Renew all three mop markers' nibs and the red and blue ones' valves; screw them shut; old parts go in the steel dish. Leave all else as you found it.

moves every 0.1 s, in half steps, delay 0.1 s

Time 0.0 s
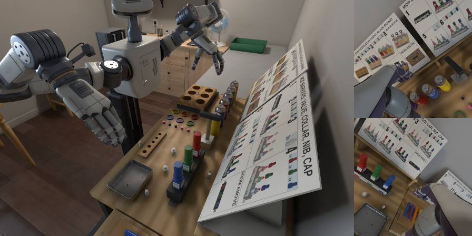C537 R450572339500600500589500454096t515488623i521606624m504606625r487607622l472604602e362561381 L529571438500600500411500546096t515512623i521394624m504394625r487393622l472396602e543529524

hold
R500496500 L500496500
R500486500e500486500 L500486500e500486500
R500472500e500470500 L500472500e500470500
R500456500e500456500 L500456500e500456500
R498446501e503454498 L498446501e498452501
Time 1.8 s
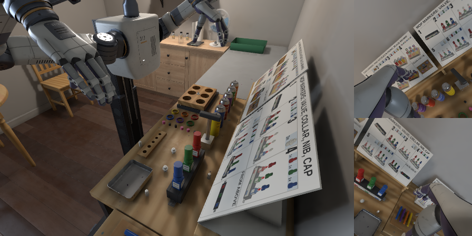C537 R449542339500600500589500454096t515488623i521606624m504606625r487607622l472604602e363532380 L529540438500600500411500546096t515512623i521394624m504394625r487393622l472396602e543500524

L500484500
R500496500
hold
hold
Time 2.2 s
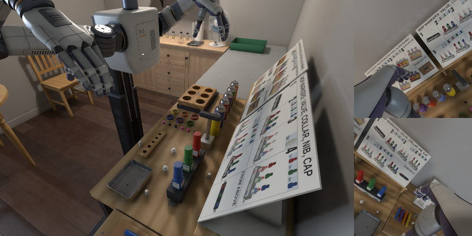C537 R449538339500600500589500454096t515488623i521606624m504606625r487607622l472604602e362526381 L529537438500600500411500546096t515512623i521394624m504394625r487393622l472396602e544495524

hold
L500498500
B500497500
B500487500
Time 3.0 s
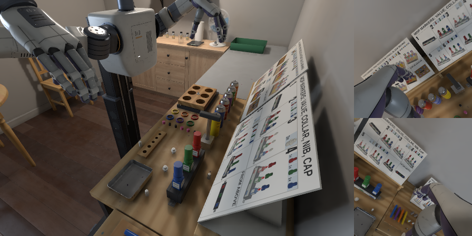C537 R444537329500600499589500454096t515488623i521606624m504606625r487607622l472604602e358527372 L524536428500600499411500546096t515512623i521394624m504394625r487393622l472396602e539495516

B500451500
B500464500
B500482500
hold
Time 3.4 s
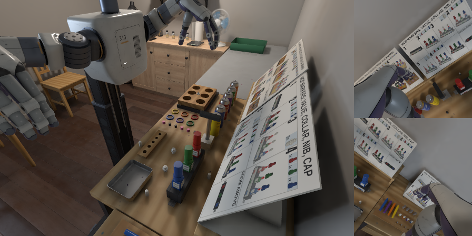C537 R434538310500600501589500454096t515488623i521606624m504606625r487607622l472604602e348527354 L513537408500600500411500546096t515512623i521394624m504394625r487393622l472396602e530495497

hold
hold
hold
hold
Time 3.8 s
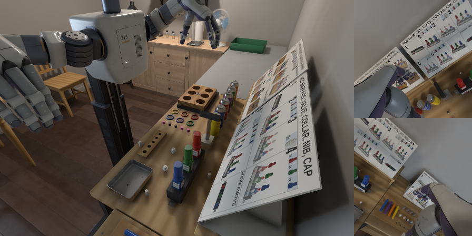C537 R436537313500600500589500454096t515488623i521606624m504606625r487607622l472604602e348527354 L515536411500600499411500546096t515512623i521394624m504394625r487393622l472396602e529495497

hold
hold
hold
hold
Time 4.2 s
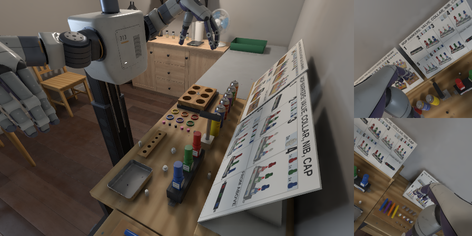C537 R435538312500600500589500454096t515488623i521606624m504606625r487607622l472604602e348527353 L514536410500600500411500546096t515512623i521394624m504394625r487393622l472396602e529495497

hold
hold
Lt509495502i500496498m500499500
Lt540471500i501488494m500489498r500496499l500499499
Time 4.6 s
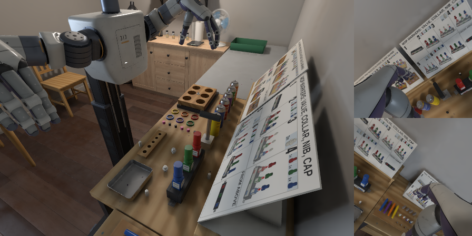C537 R435538311500600500589500454096t515488623i521606624m504606625r487607622l472604602e348527353 L514536410500600500411500546096t517511624i521394624m504394625r487393622l472396602e529495497

Lt558440485i504472483m500473493r498485494l497496497
Lt546417464i505465474m500466486r497477489l493488491
Lt503415453i505472477m500473485r496475484l490483485
Lt480443466i502487487m501485489l491485485
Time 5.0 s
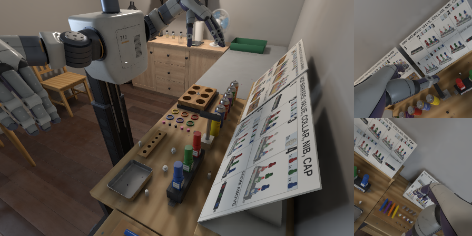C537 R435538312500600500589500454096t515488623i521606624m504606625r487607622l472604602e348527353 L514536410500600500411500546061t581439599i525365606m504362615r485373613l467389598e529495497

Lt484475484m501491492r498491493l494490489
Lt491493497i501501500m500499498l497496495
Lt494504507i502506506m500534518r501513509l499500500
Lt489512514i503515513m500589509r504560517l504532518
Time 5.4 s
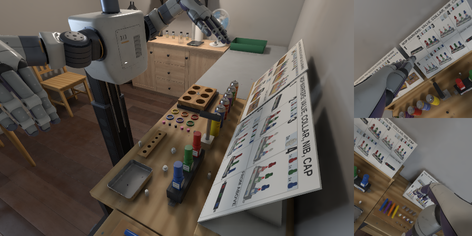C537 R435538312500600500589500454096t515488623i521606624m504606625r487607622l472604602e348527353 L514536410500600500411500546027t560399577i527361602m504353608r483361604l460378587e529495497

Lt483518515i502524516m501601464r506596487l513573507
Lt480516510i501518511m501565439r506580447l517578470
Li500509505r503537445l509547452
Lt492505502i500502500
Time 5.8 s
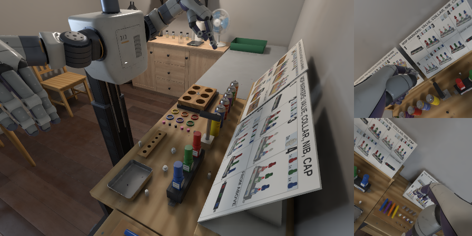C537 R435538312500600500589500454096t515488623i521606624m504606625r487607622l472604602e348527353 L514536410500600500411500546000t538417593i529388622m505461573r490464578l474462579e529495497

Lt497503501m500499496l503500489
Lt499503501i500501500r500499494l501499495
Lt500502500i501498499
Ri501500500r500487501l500497502 Lt499501500i501497498r500499497l500499498
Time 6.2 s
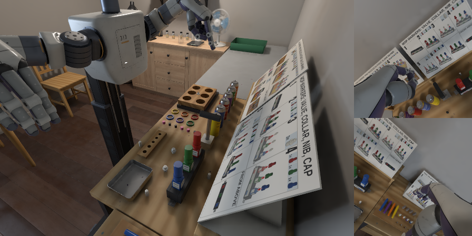C537 R435538312500600500589500454096t515488623i521606624m504606625r487607622l472604602e348527353 L514536410500600500411500546000t533421595i528393624m505460564r490463560l478463556e529495497

Ri502500500m501500500r500460494l502476507 Lt499500500
Ri502500500m502500500r502440468l506444494
Rm502500500r503451451l507440465
Rr502478455l504465454 Lt501500500
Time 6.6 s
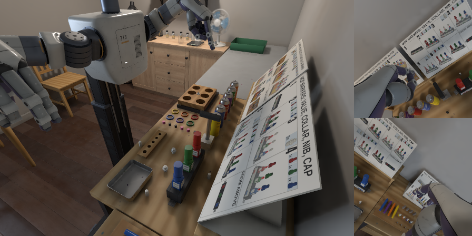C537 R435538312500600500589500454096t515488623i523605624m505606625r488550601l476558604e348527353 L514536410500600500411500546000t532422595i529393624m505460564r491462559l478463555e529495497

Rr501496477l501493469
hold
Rr500500498l501500497
R503502500r500500498l501499497
R516506501500496503500l501500498
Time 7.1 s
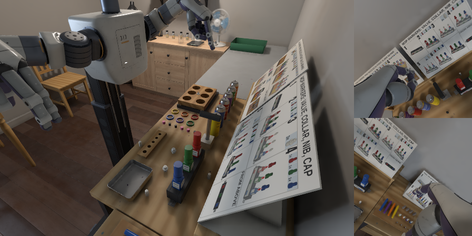C537 R435538312500600500589500454096t515488623i523606624m506606625r490540567l478539563e348527353 L514536410500600500411500546000t533422595i529394624m505460564r491462559l478463555e529495497

R534514503498490504500l500500498
R555524506496484508500
R575538509496480508500l500500499
R589548516494476509500
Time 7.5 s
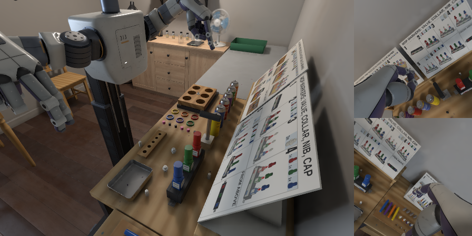C537 R441540312498600499591502459096t515488623i523606624m506606625r490540566l479538560e352528349 L514536410500600500411500546000t533422595i529394624m505460564r491462559l478463555e529495497

R602558524496472508500
R609566534496470505500
R609572541498470504500
R604576547500470500500e585566458
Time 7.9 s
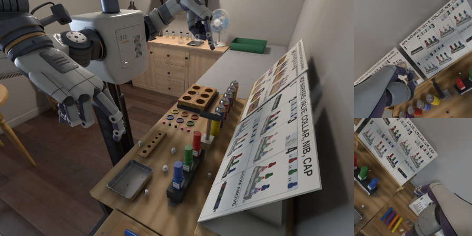C537 R459551316493600495597506476096t515488623i523606624m506606625r490540566l479539560e366535338 L514536410500600500411500546000t533422595i529394624m505460564r491462559l478463555e529495497

R598578553502472499500e583578469
R588578556504476495500e577586478
R575572555505480494500e568590489
R560564551507484493500e553586499
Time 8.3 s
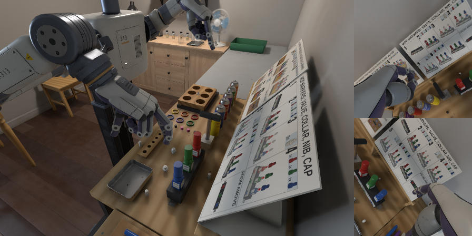C537 R479565326494600494600506494096t515488623i523606624m506606625r490540566l479539560e383550331 L514536410500600500411500546000t533422595i529394624m505460564r491462559l478463555e529495497

R548552545507488493500e545576505
R535544536505492494500e533564509
R525530526505494497500e525546507
R513516515503498498500e513524505
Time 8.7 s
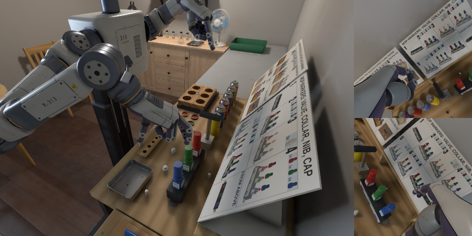C537 R489577335499600499600501503096t515488623i523606624m506606625r490540566l479539560e393565331 L514537410500600500411500546000t533422595i529394624m505460564r491462559l478463555e529495497

hold
hold
hold
R506514501500524500500t500506501i500491501m500493500 L489526488496500501500
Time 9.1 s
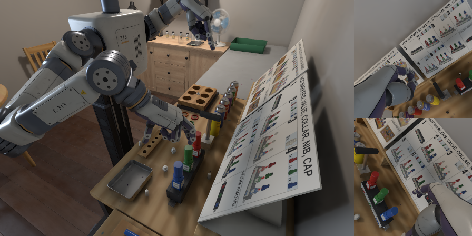C537 R491579337500600500600500504096t515488623i523606624m506606625r490540566l479539560e394568332 L514536410500600500411500546000t533422595i529394624m505460564r491462559l478463555e529495497

R509530503500552500500t500512501i500485501m500488500 L479556473490500500500
R513546505500584500500t500513501i500487500m500488500 L465590456484500499500
R515550504500600500500t500513500i501489500m500488500 L461606447479500498500
R517552503500610500500t500513500i501488500m500488500 L454618442474500498500e507548437
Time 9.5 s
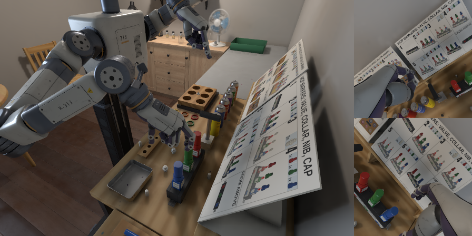C537 R492584338499600500597501475079t515499624i523591625m506595625r490540566l479539560e394570332 L511545406500600494411503546000t533422595i529394624m505460564r491462559l478463555e530498492

R517548503499610498500t500513500i500488500m500488500 L456618443473500499500e504552436
R515540504497594500500t500512500i500488500m500488500 L462600453476500500500e500550441
R512532506498574501500t500510500i500495500m500489500 L469580463478500500500e500546451
R509528506500562503500t500502500i500496500m500495500 L475566468482500498500e497538458
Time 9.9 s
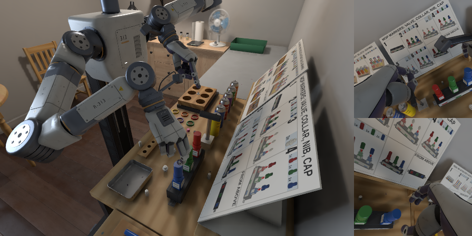C537 R495593338501600500557500418048t515515624i524577625m506580625r490540566l479539560e408579335 L502568394501598478411511544000t533422595i529394624m505460564r491462559l478463555e531508480

R509528506501558502500t500502500m500496500e551478493 L473570465482502498500
R511530505501558502500m500499500e542422469 L467588457477502499500
R509528499498554501500t500507499i500496499m500496499r500501499l500501498e533394460 L462608446473500499500e498626438
R503520498498536501500t500503500i500498500m500498500r500501500l500501499e523430477 L458620439470500499500e499682442
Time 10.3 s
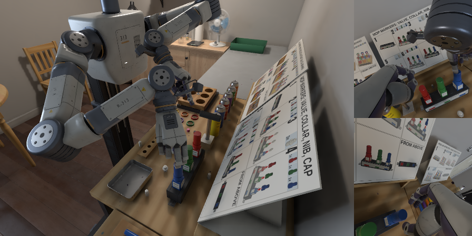C537 R497599340500600500516500401038t515520624i524573625m506573625r490540566l479539560e420571333 L496584385502593463412518543000t533422595i529394624m505460564r491462559l478463555e530523467

R500510497500516500500t500508499i499496500m500495499r500501498l500501498 L458624436468500500500e490716461
Rt500498500i500502500m500501500r500500501l500500501 L458624436467500498500e468720478
Ri500502500 L461622437470500499500e448710495
L464620435472500498500e430698508
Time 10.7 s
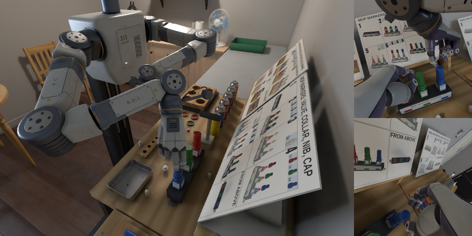C537 R498601339500600500504500400029t515525624i523570625m506569625r490541565l478540558e421567331 L489605374501585448412526539000t533422595i529394624m505460564r491462559l478463555e528554462

L474612438476498497500e419672517
L486588449482498498500e428626516
L496560463489500498500e446580513
L502530479494500499500
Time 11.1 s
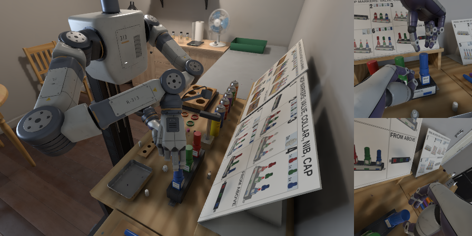C537 R498601339500600500504500400036t515521624i524572625m506572625r490540566l478539560e421567331 L483625361502576435412532534000t533422595i529394624m505460564r491462559l478463555e514587464

hold
hold
hold
hold
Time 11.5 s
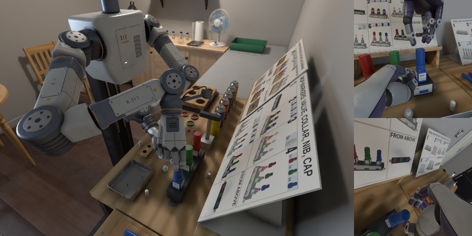C537 R498601339500600500504500400036t515521624i524572625m506572625r490540566l478539560e421567331 L483629359503575433412533534000t533422595i529394624m505460564r491462559l478463555e510592464

hold
hold
L503500500
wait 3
R500514500 L499500496e494506502
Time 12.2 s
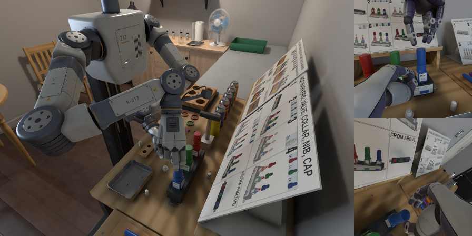C537 R498601339500600500504500400036t515521624i524572625m506572625r490540566l478539560e421567331 L484629359503575433412533534000t533422595i529394624m505460564r491462559l478463555e511592465

R500530500e496498498 L499500491e490512502
R498540501e494500499 L499500488e487516502
R500538500 L500500490e487516502
R501530502 L500500490e485516503
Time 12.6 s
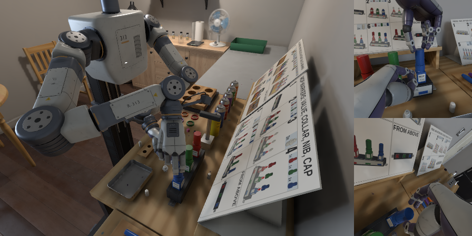C537 R497606339500600500504500400036t515521624i524572625m506572625r490540566l478539560e421566331 L484629357503575433412533534000t533422595i529394624m505460564r491462559l478463555e509593465

R501522502 L500500490e485514503
R500512500 L500500490e484514501
R500506500t500505500i500496500m500496500 L500500490e486514500
R500502500 L498500490e486514500
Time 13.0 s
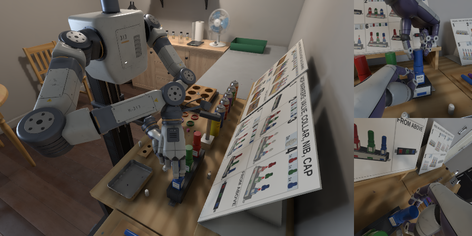C537 R498610339500600500504500400035t515521624i524572625m506572625r490540566l478539560e420568332 L484629355503575434412533534000t533422595i529394624m505460564r491462559l478463555e506596465

R500500500500498500500i500496500m500496500 L499500488e484514501
Rt500503500i500496500m500496500 L499500488e483514500
R500500500500498500500t500503500i500496500m500496500 L502500489e483512500
R500500500500498500500t500503500i500496500m500496500 L500500490e484512501
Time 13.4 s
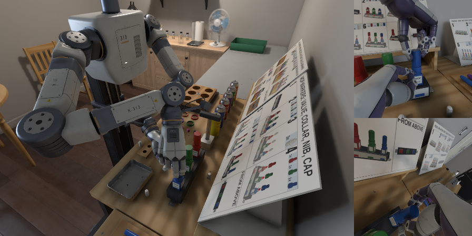C537 R498610339500600500505500400025t515526624i524566625m506566625r490540566l478539560e420568331 L484629353503575434412533534000t533422595i529394624m505460564r491462559l478463555e503599465

Rt500499500i500499500m501500500 L502500489i500497498e484512501
R500502500500498500500t500505499i499496499m500497499r500500499l501500499 L504502492i501496497e488512504
R500502500500494500500t501512497i499493498m500494498r500500497l501500497 L508502494i502495497e492510506
R500502500500480500500t501516495i499491497m499492496 L512502496i503494496
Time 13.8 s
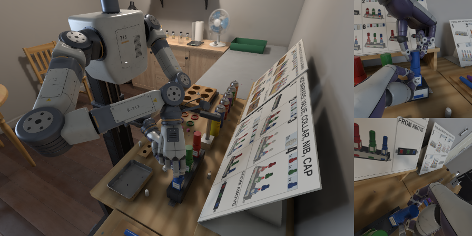C537 R498610339500600500507500400023t515528624i524566626m507566625r490540565l479539559e420568331 L484629352503574433412534533000t533422595i527396625m505460564r491462559l478463555e500601466

R500502500501458502500t501514496m499492497r500500497l501500497 L514504495i503493495
R500500500501426502500t501514496i498489497m500491497r500500497
R500500500501396502500t499513497i498488497r500500497l500500498 Li502492494
R498500501502380499500r500500497l500500498 Li501491494
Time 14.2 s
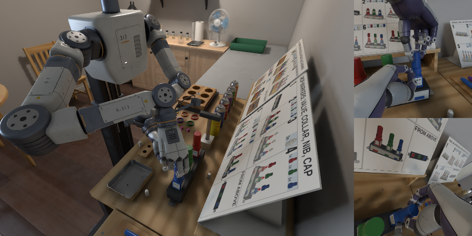C537 R498610339499600500540500408021t517530623i524567626m506565625r490540561l479539556e413565330 L485628352503574433412534533000t533422595i529397623m505460564r491462559l478463555e500602467

R498500501502380499500r500500497l500500498 Li500490494
R498500501502388499500e424452499 Li500489495
R500502500502400499500t498514496r500501498l500501498 Li500486495
R500502500502406499500 Li499487497
